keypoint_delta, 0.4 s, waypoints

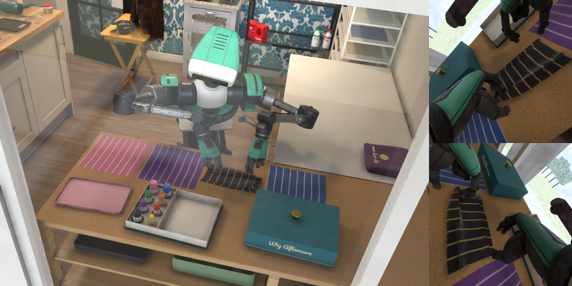R 65 1119 1356, 0 100 0, 54 0 -84, 46, tips 15 16 124, 24 77 125, 7 77 125, -10 40 66, -22 39 59. L 240 1133 1399, 5 99 13, 35 -14 93, 44, tips 15 -18 125, 24 -76 126, 7 -76 126, -10 -41 66, -21 -39 60. Base. Camera 1993, 4 59 81, 100 -7 0

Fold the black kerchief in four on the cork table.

R535509480484498503517502520t500500500i500500500m500500500r500500500l500500500 L491497531481509471499494481t500498500i500503500m500503500r500500501l500500499 B500500500
